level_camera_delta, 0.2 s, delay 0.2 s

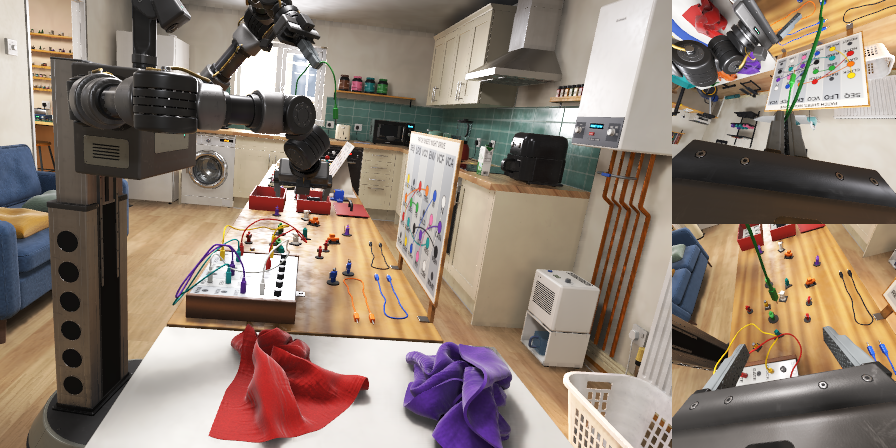R -66 197 1114, -6 61 79, 100 0 8, 104. L -60 -116 1161, 57 71 -41, 58 0 81, 2. Base. Camera 1215, 2 23 97, 100 -10 0

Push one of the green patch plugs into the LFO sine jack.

R499501500 L500500500500500500498 B500500500
